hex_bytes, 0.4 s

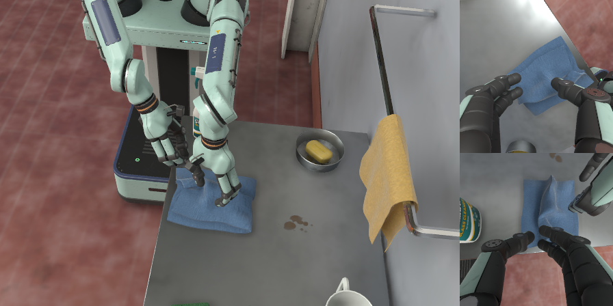R -80 1048 863, 46 87 -18, -21 -8 -97, 6, tips 0 -15 177, 15 13 178, -15 13 178. L 6 1037 746, 0 100 -6, -75 4 66, 56, tips 0 40 176, 15 -38 178, -15 -39 178. Camera 2033, 4 77 64, 100 -5 0

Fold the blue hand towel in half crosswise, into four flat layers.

7CD77D7DC8098057E8F5F8008008008008008008008008008AE85A80782C81445BA1F800800800800800800800800800
